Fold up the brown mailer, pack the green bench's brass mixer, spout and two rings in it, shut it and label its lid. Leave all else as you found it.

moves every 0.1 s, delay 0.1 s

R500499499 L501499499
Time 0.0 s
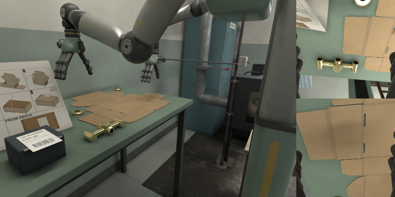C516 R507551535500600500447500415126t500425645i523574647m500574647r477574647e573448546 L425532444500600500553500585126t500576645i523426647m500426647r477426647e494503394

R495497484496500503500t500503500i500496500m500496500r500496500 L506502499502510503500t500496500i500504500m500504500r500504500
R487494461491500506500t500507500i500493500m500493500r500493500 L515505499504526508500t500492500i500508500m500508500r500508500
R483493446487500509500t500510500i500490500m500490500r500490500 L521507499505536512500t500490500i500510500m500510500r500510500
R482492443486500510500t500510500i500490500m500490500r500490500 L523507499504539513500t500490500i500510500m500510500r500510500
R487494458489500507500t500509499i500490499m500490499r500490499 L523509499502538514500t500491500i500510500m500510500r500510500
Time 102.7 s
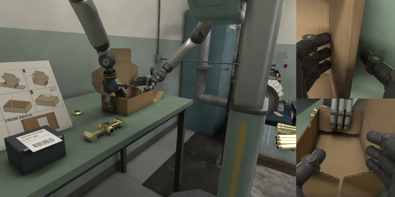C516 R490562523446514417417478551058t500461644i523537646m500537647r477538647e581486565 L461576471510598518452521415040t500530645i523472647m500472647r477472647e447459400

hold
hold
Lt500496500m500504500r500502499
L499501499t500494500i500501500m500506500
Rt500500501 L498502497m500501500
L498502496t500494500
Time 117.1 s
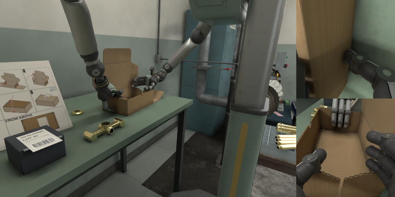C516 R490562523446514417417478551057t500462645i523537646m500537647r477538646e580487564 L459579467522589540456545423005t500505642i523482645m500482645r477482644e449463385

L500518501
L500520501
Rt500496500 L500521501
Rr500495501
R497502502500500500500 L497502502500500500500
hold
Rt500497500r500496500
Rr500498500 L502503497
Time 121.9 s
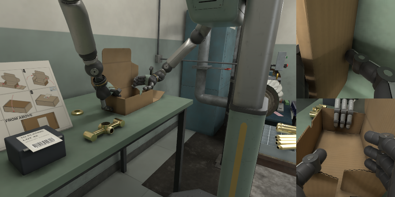C516 R489562524446514417417477550054t500463645i523534646m500534647r477536646e581487566 L456578470521589541455546423012t500508643i523479646m500478646r477478646e449463386

Rt500499500r500499500 L501499502i500498500m500498500r500498500
Ri500502500r500499500 L502496503t500505500i500495500m500495500r500495500
Rm500501500 L502493504t500515500i500491500m500491500r500491500
R503508500t500499500r500499500 L502494503t500519499i500491500
Rt500498500 Lt500518499r500494500
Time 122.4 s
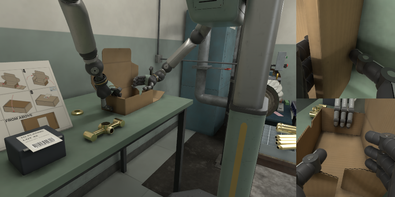C516 R488562524446514417417477550055t500463645i523536646m500536647r477537646e581487566 L457576472522588541455547424030t500519644i523472646m500471646r477471646e448462386

Rm500501500 L500499499t500509500i500497501r500498500
Rr500499500 Lt500501501m500499500
Rr500499500
Li500502500
hold
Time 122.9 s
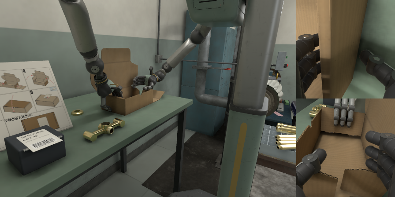C516 R488562524446514417417477550056t500462645i523536646m500536647r477538646e581487566 L457575472522589541455546424044t500529645i523467647m500467646r477467646e448462386

L500500498t500499500i500503500r500501501
hold
hold
L500500500r500501500
Lm500501500
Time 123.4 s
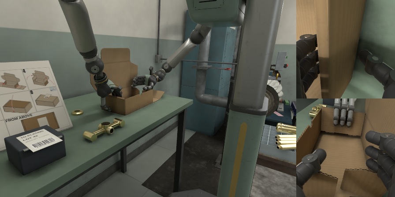C516 R488562524446514417417477550056t500462645i523536646m500536647r477538646e581487566 L457575471521589541455546424043t500528645i523469647m500467646r477467647e448462385

Li500503499m500502500
Lm500503500
hold
hold
Li500502500r500501500
L499500502498501501500t500498500i500500501m500499500r500504499
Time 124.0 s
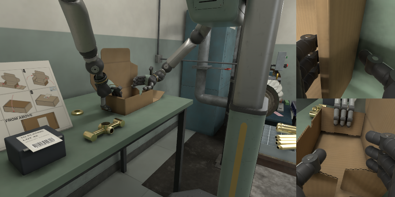C516 R488562524446514417417477550056t500462645i523536646m500536647r477538646e581487566 L457575472521589541455546424041t500528645i523470646m500469646r477468647e448462385

L496500507492502503500t500495500i500499500r500506499
L493501511487502506500r500505500
L493502511486501508500t500495500r500499500
L495503507488500508500t500495500r500498500
L497503503492500505500t500495500
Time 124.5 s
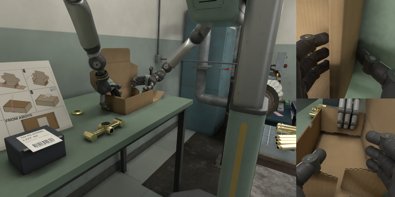C516 R488562524446514417417477550057t500462645i523536646m500536647r477538646e581487566 L454576475514596524450528418037t500523645i523469646m500469646r477470647e447460401

L499502500495500503500t500495500
L499501498t500498499i500502500m500502500r500503500
L498501497t500489496i500507499m500507499r500509499
L498501497t500481491i500512498m500512498r500513498
L498501497t500479489i500513497m500513497r500514496
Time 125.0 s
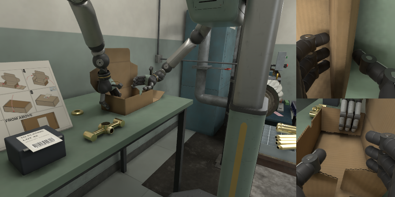C516 R488562524446514417417477550057t500462645i523536646m500536647r477538646e581487566 L453577475511598518449521416021t500513642i523474646m500474646r477475646e447460404

L499500497t500481491i500513497m500513497r500513496
L500499499i500510498m500510498r500510498
L500499500t500488496
Li500507499m500507499r500508499
Lt500487495i500508498m500508498r500509498
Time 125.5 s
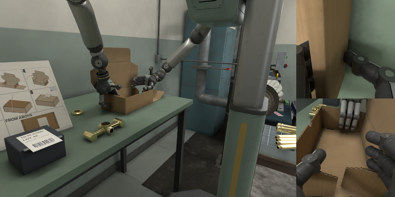C516 R488562524446514417417477550057t500462645i523536646m500536647r477539646e581487566 L452578473511598518449521416004t500504640i523483645m500483645r477483645e447460403

L500499500i500509497m500509497r500510497
Lt500485493i500510497m500510497
L500500500502500499500r500510497
L500500499506500496500i500511496m500511496
L500499498510500493500t500485492r500511496
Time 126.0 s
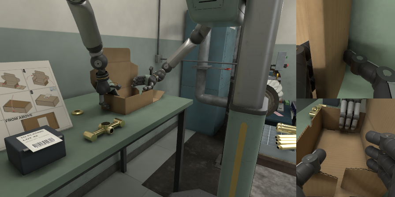C516 R488562524446514417417477550057t500462645i523536646m500536647r477539646e581487566 L452578473513597522450525417003t500504641i523483645m500483645r477483646e447461400

L499499498512500492500e500503478
L499500498512500492500
L500500498512500492500
L499499499511500493500
L499501498507500495500i500511496r500510497
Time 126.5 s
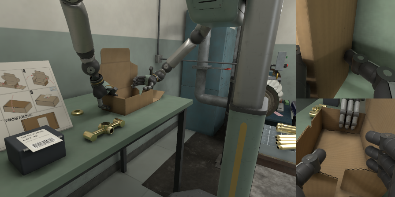C516 R488562524446514417417477550057t500462645i523536646m500536647r477539646e581487566 L452578473524589539454546424005t500507642i523484645m500484645r477484645e448463390

L499504498
L499507498r500508498
L499509498
L499509498504499497500
Lt500480489i500510497m500509497r500511497
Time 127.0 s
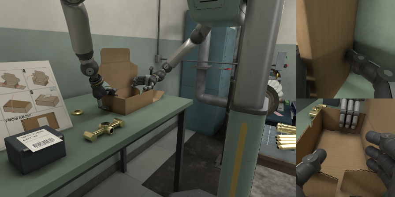C516 R489562524446514417417477550056t500463645i523536646m500536647r477539646e580487566 L452578473524588540453547425005t500507642i523484645m500484645r477484645e448464390

hold
hold
R501498499t500501500i500497500m500496500r500488500
R501489498500500500500t500509498i500493499m500492499r500484499
R501479495503499502500t500519496i500488499m500487498r500480498
R502475490507498502500t500526493i500485497m500485497r500479496
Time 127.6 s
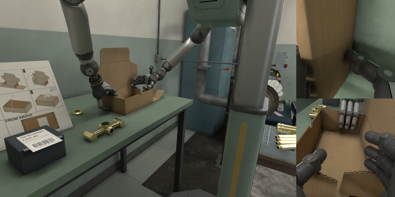C516 R489558524446515417417476550047t500466644i523532646m500531646r477530646e583483569 L451578473524588540454547425004t500506642i523483645m500483645r477484645e448464389

R500479481517496505500t500523493i500485497m500486497r500483496
R499488472527494508500t500518494i500486497m500487497r500486497
R499492469531491508500t500491506i500504503m500504503r500506504
R498494469531488507500t500489507i500505503m500504503r500506504
R498495475525489506500t500493506i500502503m500502503r500503503
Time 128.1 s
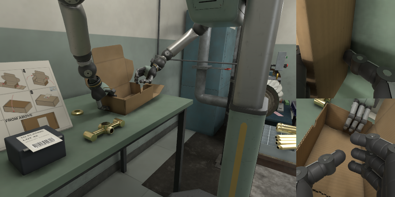C516 R489551511451542424418449524014t500486641i523518645m500518645r477513645e583469577 L451579473525587543455550426004t500505641i523483645m500483645r477483646e449464388

R499497488513494503500t500500502i500497501m500497501r500497501
Rt500503501m500496500r500496500
Rt500504500i500495500m500495500r500495500
R501500501500500500500t500504500i500495500m500495500 L501500500500500500500
Rt500504500i500495500m500495500
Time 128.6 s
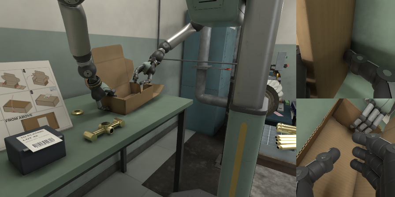C516 R488550507455553428419442508013t500485645i523515647m500515647r477511646e581466577 L451578472526587543455550426004t500505642i523483645m500483645r477483646e449464388

R500499499t500504500i500495500m500495500 L501500501
Rt500507498i500496499m500496499r500496499
Rt500516492i500491496m500491496r500491496
Rt500521489i500488495m500489495r500488495
R501500500t500496502i500502501m500502501r500503501 L502503499
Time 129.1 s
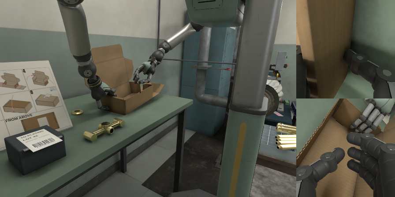C516 R488550507455553428419442508000t500495641i523507645m500508645r477505644e582466577 L451578473526587543455550426004t500505642i523483645m500483645r477483646e449464388

Ri500505503m500502502r500508503 L502506498
Rm500500501 L502506498
L502506498499500499500
Rr500501501
hold
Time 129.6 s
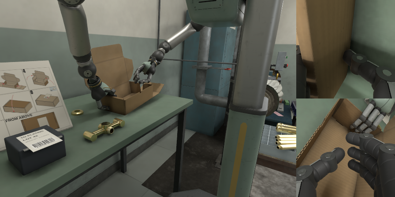C516 R488550507455553428419442508003t500489644i523510646m500510647r477510646e581466577 L451579473526586543455550426004t500504642i523483645m500483645r477483646e449464388

Ri500499500
R497500489509495502500t500503500i500496500m500496500r500496500 L502505498498500501500
R493500475520488504500t500504500i500495500m500495500r500494500 L501504498496500502500
R489499468526484505500i500495500m500495500 L501503498495500503500
R488499466528482505500t500504501 L501503497495500503500
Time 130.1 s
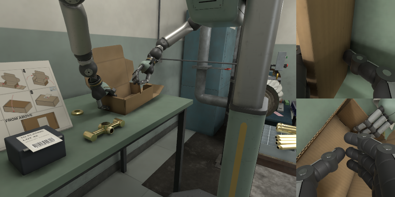C516 R486550498461567436423438482000t500491645i523506647m500507647r477506647e571464576 L451579473523589539454546424004t500504641i523482646m500482645r477483646e448464390

R488500465527481503500t500504498i500498499m500497499r500497499e441485485 L501504497495500503500
R488502464525480502500t500512494i500494497m500492497r500494497e435485477 L501504497496500502500
R486504465521482501500t500505498i500497499m500495498r500497499e437488470 L500504497497500501500
R484507464517484500500t500502499i500499500m500496498r500499500e441492464
R483509464515485500500r500501501e444494458
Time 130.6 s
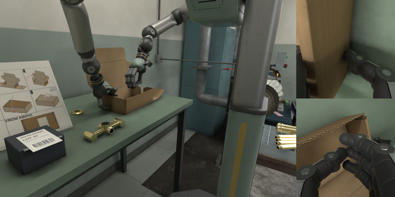C516 R479553479475588459442453434000t500493644i523501645m500507647r477501646e540457562 L451578473521591535452541422004t500504641i523482646m500482645r477483646e448463393

R482509465513487500500 L500504496
R485509472509491499500m500496499r500501500
R490509481504496499500
R495506491
hold
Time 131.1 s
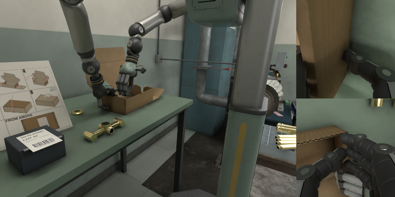C516 R473558466481593468452463421000t500493644i523502645m500507648r477502646e524458545 L451579473521591535452541422004t500504641i523482646m500482645r477483646e448463392

hold
hold
hold
hold
hold
R502500501 Lt500484491i500512496m500512497
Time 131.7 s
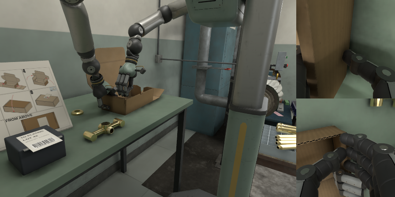C516 R473558466481593468452463421000t500493644i523502645m500507648r477502646e524458545 L451579473521591535452541422004t500504641i523482646m500482645r477483646e448463392

Rt500502499
hold
hold
R500501500502494501500 L500504497500499500500t500486492i500511497m500510497r500511496
R499502501503489501500 Lt500489494i500509497m500508497r500509496
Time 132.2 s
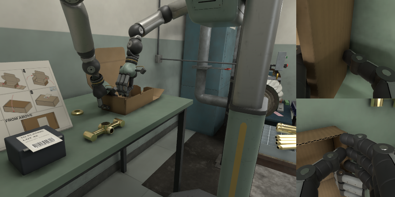C516 R473559467482593468457464417000t500493645i523502645m500507648r477502646e524458545 L451578473521591535453541422004t500504642i523482646m500482646r477482646e448463392

R499503500502487502500 L500505497500500499500t500491496i500507498m500507498r500508497
R499505501501488502500 Lt500493497m500506498r500507498
R501506501501493501500 L500506497t500494497i500506498m500506498r500507498
R501506501 L500507498t500495498m500505498r500506498
R501508500m500497499 L500508498t500496498
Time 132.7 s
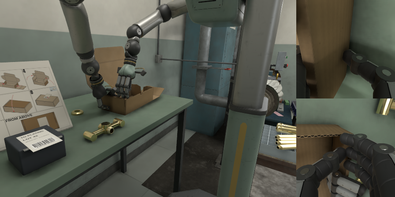C516 R472560467484593468469464412000t500492645i523502645m500507647r477502646e523457543 L451579473522591536453542423005t500504641i523481646m500481646r477482646e448463392

R501510500500500500500 L500509498t500497499i500506499
R502512501i500501501 L500510498
R502513502t500502499 L500511498i500505499m500504499r500505499
Li500505499
R502513501
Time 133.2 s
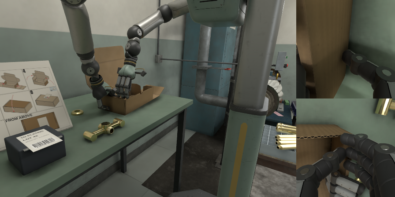C516 R472561467483593466470463412000t500492644i523502645m500507647r477502646e523458543 L451579473522591536452542423005t500503641i523481646m500481646r477481646e448464393

Re497503495
hold
R503513502
Rm500498500
L501510498
R503514503 L501512498
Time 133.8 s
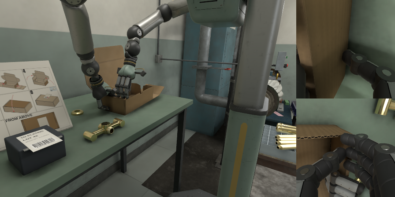C516 R472561466484593466470463412000t500492644i523503645m500507647r477502646e523457543 L451580473522591536452542423005t500503641i523481646m500481646r477481646e448464393

R504515503 L501513498
L501514498
R504516503m500497499 L501515498
L501516498
R504516503 L501516498
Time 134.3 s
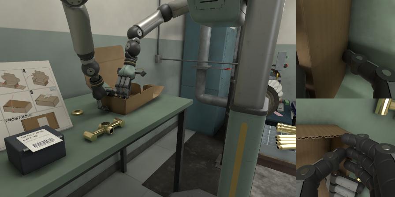C516 R472561467484593466470462412000t500493644i523504644m500507647r477502646e523457543 L451580473521591536452542423005t500503641i523481646m500481646r477481646e448464393

hold
hold
R504516503 L501516498
R504517503 L501517498t500498500i500505499
L501518497
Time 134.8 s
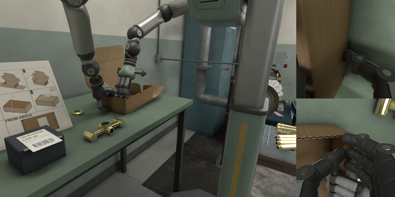C516 R472561467484592466470462413000t500493644i523504644m500508647r477502646e523457543 L451580473521591536452542423005t500503641i523481646m500481645r477481646e448465393

R504518503m500496499 L501519497
Rt500502499
Rt500504499i500497501m500494499r500499500
Rt500502499m500496499
Ri500492500
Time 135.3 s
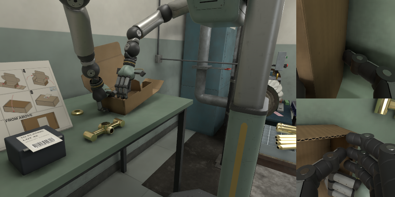C516 R471561466484592465469462413000t500493644i523510646m500507647r477502646e523457543 L450582473521591535452541422004t500503641i523481646m500481645r477481646e449466394

R506516503 L502511498
R506511503 L502508498499500500500
R505506502 L502505498498500501500
R504501501 L502503498497499501500
R505495501 L502500498497499501500
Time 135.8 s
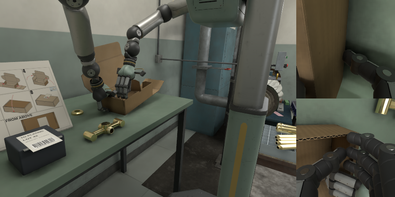C516 R472561467485593466469463413000t500493644i523510647m500507647r477502646e523457543 L450582473520592534452539422005t500504641i523481646m500481645r477481646e448465394

R506486506500503500500 L502497498498500501500
R507479512496509500500r500501500 L502495499498500501500t500497499i500504499
R510485522490519499500 L502492500498500501500t500496499
R513494529484529497500e544513540 L501491501498500501500t500495498m500503500
R513499533479533494500 L501495501
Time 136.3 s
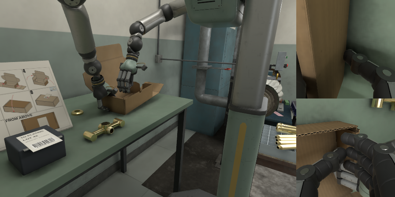C516 R475554474479590461451456425000t500493644i523503646m500507647r477502646e535457558 L451580473518594529451535420005t500505642i523482646m500482646r477482646e448463395

R511499531479530494500
R507501520486519496500
L501500499501500500500
R500500498500501500500
hold
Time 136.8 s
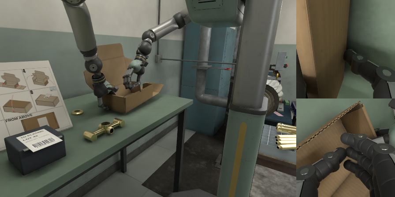C516 R477553484470581449426447459000t500493644i523503646m500507647r477502646e550463567 L451579473518594529451534419005t500505642i523482646m500482646r477482646e448462395

hold
Lt500494497m500504499r500504499
Rt500503499m500496498
L502499501
R501500500m500496499 L503498501
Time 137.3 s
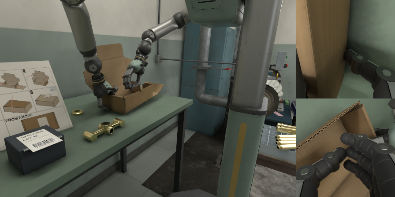C516 R477554484470581450426447459000t500493644i523503646m500507647r477502646e550463567 L451579473518594529451534419005t500505642i523482646m500482646r477482646e448462395

Rt500502499
hold
R502500500
hold
L501500500500500500500
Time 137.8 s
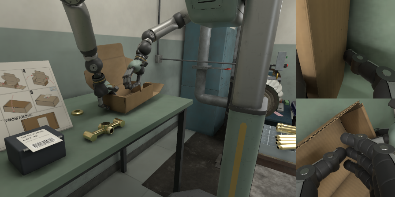C516 R478554484470581450426447459000t500493644i523503646m500507648r477502646e550463567 L451579473518594529451534419005t500505642i523482646m500482646r477482646e448462395

L501502500498500502500
L501503500496500503500e500499513
R501500500 L501503501496500503500
L501503501497500502500
hold
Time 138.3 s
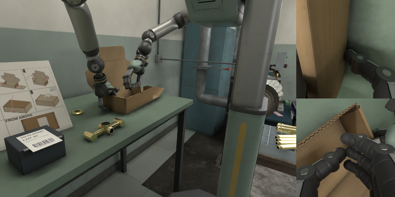C516 R478554484470581450426447459000t500492644i523503646m500507648r477502646e550463567 L451581473514596523450527418005t500505642i523482646m500482646r477482646e448462400

L501500499
hold
hold
hold
Lt500493497i500503499
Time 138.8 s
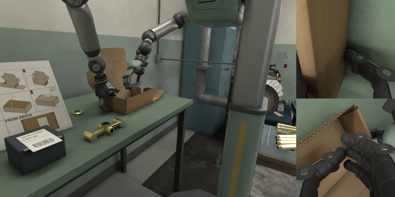C516 R478554484470581450426447459000t500492644i523503646m500507648r477502646e550463567 L451581473514596523450527417005t500505642i523482646m500482646r477482646e448462400

hold
L500499499
hold
hold
Lr500503499
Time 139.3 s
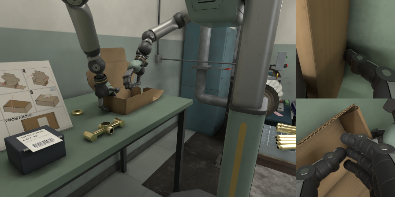C516 R478554484470581450426447459000t500492644i523503646m500507648r477502646e550463567 L451581473514596523450527417005t500505642i523482646m500482646r477482646e448462400

Lt500497499i500501500m500502500r500502500
Lt500501500i500499500m500499500r500499500
hold
Lt500501500
Lt500501500i500499500m500499500r500499500
Lt500501500i500498500m500498500r500498500
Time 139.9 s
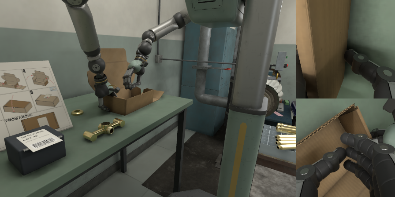C516 R478554484470581450426447459000t500492644i523503646m500507648r477502646e550463567 L451581473514596523450527418008t500507643i523480647m500481647r477481647e448462400

Lt500506500i500494500m500494500r500494500
Lt500516501i500493500m500492500r500492500
Lt500516502m500494500
Li500498500m500498500r500498500
Lt500511502i500501500m500501500r500501500
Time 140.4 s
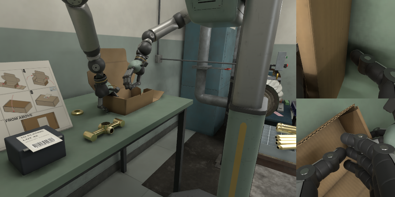C516 R478554484470581450426447459000t500492644i523503646m500507648r477502646e550463567 L451581474514596523450527418027t500518643i523473647m500473647r477473647e448462400

Lt500510502i500502500m500503500r500503500
Lt500511502i500503500m500503500r500503500
L500501498t500511503i500503500m500503500r500503500
L500500498i500503500m500503500r500503500
Rm500497498 L501499498t500510503m500502500r500502500
L501499498t500510503
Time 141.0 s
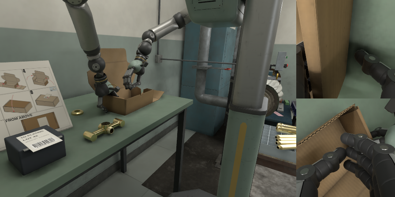C516 R478554484470581450426447459000t500492644i523503646m500507648r477502646e550463567 L451580474514596523450527418028t500524644i523478647m500478647r477478647e447462400

Lt500508502
hold
hold
L501499498499500500500t500508501i500497500m500497500r500497500
L501496499499500501500t500512501i500494500m500494500r500494500
L502493500499500501500t500514500i500491500m500491500r500491500
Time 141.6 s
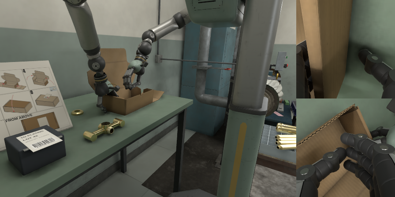C516 R478554484470581450426447459000t500493644i523503646m500507647r477502646e550463567 L451579473513597522450526417038t500532646i523476647m500476647r477476647e447461400

L503490501498500501500t500507499i500491500m500491500r500491500
L503487502497500502500t500500499m500494500r500494500
L502487502497500502500t500497499
L502492501498500501500t500497499
L501497500499500501500
